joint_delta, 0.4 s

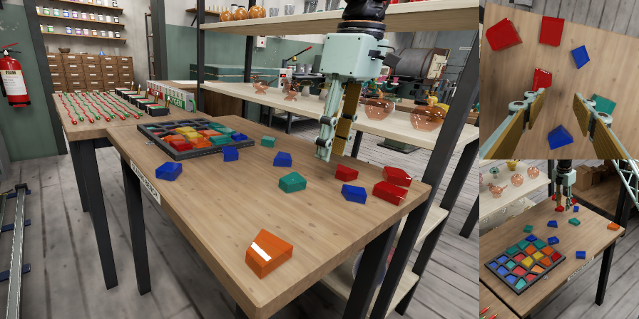R joints 21 57 76 1 48 -115, 909 -327 882, -1 2 -100, -100 -7 1, 59. Torso joints 165. Camera 384 -637 1073, 58 72 -38, 80 -60 6

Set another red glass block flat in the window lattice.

R543556366492564467500
